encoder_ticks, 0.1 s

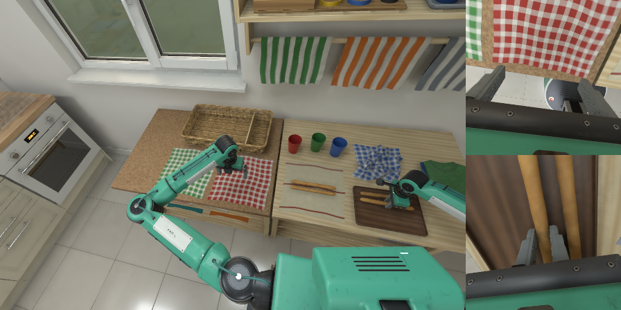R joints 78 59 -90 107 81 -82 -39, 547 -320 31, 0 0 -100, 100 -4 0, 20. L joints 89 72 -80 115 93 -98 43, 495 390 185, 0 0 -100, 0 -100 0, 110. Torso joints 542. Base. Camera 19 180 1038, 55 22 -80, 23 -97 -11
2932,2720,1028,3268,2967,1116,1604,20,3056,2871,1138,3358,3110,933,2537,110,542,0,0,2048

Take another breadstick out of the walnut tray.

2950,2697,1043,3284,2982,1085,1639,17,3056,2871,1138,3358,3110,933,2537,110,542,0,0,2048
